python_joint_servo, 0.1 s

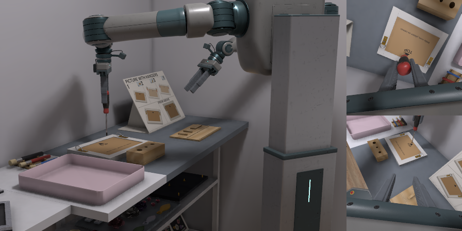R joints 85 22 -106 109 81 -29 -2, 517 135 244, -1 71 -71, 100 0 -1, 50. L joints 75 71 -84 95 -96 82 90, 556 532 215, -1 0 -100, -91 41 1, 33. Torso joints 874. Base. Camera -1403 1071 580, 89 -40 -21, -40 -91 0
right.servo_j([1.487, 0.385, -1.858, 1.903, 1.417, -0.512, -0.036])
right.gripper.move(0.050)
left.servo_j([1.305, 1.239, -1.471, 1.653, -1.672, 1.430, 1.567])
left.gripper.move(0.033)
torso.move(0.874)
base.move(0.000, 0.000, 0.000)

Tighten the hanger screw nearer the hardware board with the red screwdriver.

right.servo_j([1.486, 0.385, -1.858, 1.904, 1.415, -0.512, -0.035])
left.servo_j([1.309, 1.109, -1.450, 1.634, -1.700, 1.470, 2.124])
left.gripper.move(0.000)
